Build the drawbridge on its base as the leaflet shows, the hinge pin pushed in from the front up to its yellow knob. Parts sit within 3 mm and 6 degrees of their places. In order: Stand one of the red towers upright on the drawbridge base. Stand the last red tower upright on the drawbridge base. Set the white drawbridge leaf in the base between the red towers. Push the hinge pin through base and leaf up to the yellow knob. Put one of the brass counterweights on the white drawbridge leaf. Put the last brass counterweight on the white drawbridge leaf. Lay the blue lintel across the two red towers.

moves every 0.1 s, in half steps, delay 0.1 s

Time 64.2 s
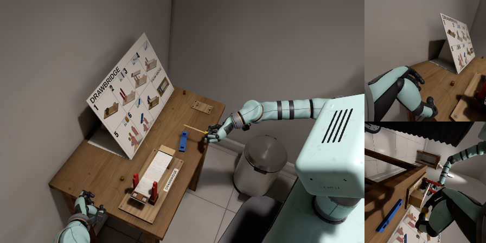C551 R540736418418550527464492407006t515526590i515550592m505538553e650689422 L453744356552567553571501429022t513485591i513437592m505463562e494712261

R475500395495498503500
R473502396495498503500
R472504394494498502500
R473506396494500502500
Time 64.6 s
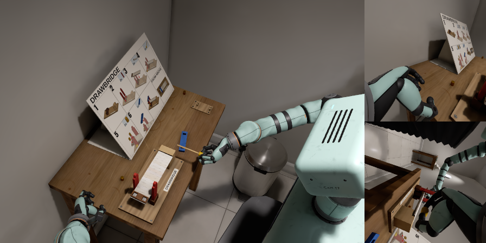C551 R534736395416549525465487407006t515526590i515550592m505538553e639688428 L453744356552567553571501430022t513485591i513437592m505463562e494712261

R475510397494500502500
R475514397494500502500
R473516399494500502500
R471518402492500503500
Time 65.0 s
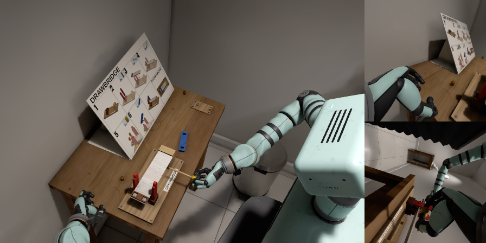C551 R527740372416548523464482408006t515526590i515550592m505538553e622696427 L453744356552567553571501429022t513485591i513437592m505463562e494712261

R470518410491502501500
R472516435491502501500
R477510460492502503500
R488504481
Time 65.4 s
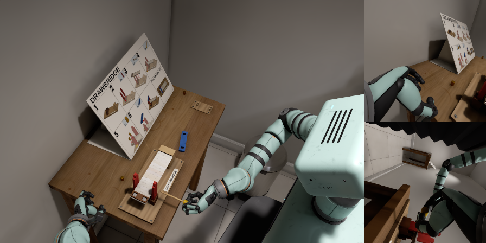C551 R521744355415548522463476410006t515526590i515550592m505538553e613708418 L453744356552567553571501430022t513485591i513437592m505463562e494712261

hold
hold
hold
R502496499
